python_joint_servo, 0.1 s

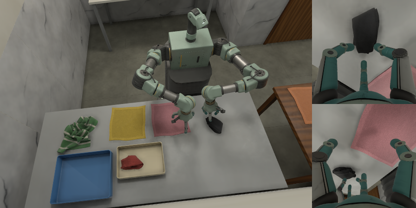R joints 117 23 -118 98 -91 84 41, 498 -104 919, 0 1 -100, -100 0 0, 135, tips 0 -75 147, 65 38 147, -66 38 147. L joints 103 21 -102 114 -128 108 39, 463 90 882, 20 18 -96, 94 -31 13, 55, tips 0 36 147, 30 -18 147, -30 -18 147. Torso joints 263. Base. Camera 956 -269 2029, -48 0 -88, 9 99 -5
right.servo_j([2.048, 0.402, -2.061, 1.713, -1.585, 1.472, 0.708])
right.gripper.move(0.135)
right.move_thumb(0.000, -0.075, 0.147)
right.move_index(0.065, 0.038, 0.147)
right.move_middle(-0.066, 0.038, 0.147)
left.servo_j([1.802, 0.371, -1.781, 1.983, -2.228, 1.893, 0.686])
left.gripper.move(0.055)
left.move_thumb(0.000, 0.036, 0.147)
left.move_index(0.030, -0.018, 0.147)
left.move_middle(-0.030, -0.018, 0.147)
torso.move(0.263)
base.move(0.000, 0.000, 0.000)

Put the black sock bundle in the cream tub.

right.move_middle(-0.065, 0.037, 0.147)
left.servo_j([1.838, 0.454, -1.728, 1.961, -2.116, 1.897, 0.572])
left.move_thumb(0.000, 0.035, 0.147)
